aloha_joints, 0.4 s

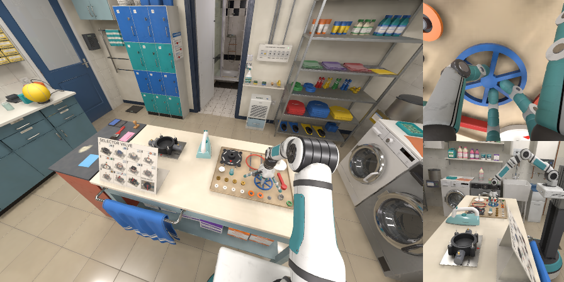R joints -2 52 88 0 39 16, 652 25 19, 0 0 -100, 97 -24 0, 28, tips 0 -23 147, 113 -37 129, 11 15 147, -15 20 146, -113 -37 129. Torso joints 767. Base. Head 15 41. Camera 24 209 861, 72 19 -66, 26 -97 0
[-0.040, 0.914, 1.539, -0.001, 0.687, 0.278, 0.18, 0.000, -0.023, 0.147, 0.113, -0.037, 0.129, 0.011, 0.015, 0.147, -0.015, 0.020, 0.146, -0.113, -0.037, 0.129, 0.767, 0.000, 0.000, 0.000, 0.263, 0.722]

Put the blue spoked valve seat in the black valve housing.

[-0.040, 0.917, 1.540, -0.002, 0.685, 0.280, 0.03, 0.000, 0.003, 0.131, 0.104, -0.033, 0.137, -0.001, -0.002, 0.134, -0.001, 0.000, 0.134, -0.105, -0.034, 0.136, 0.766, 0.000, 0.000, 0.000, 0.263, 0.722]
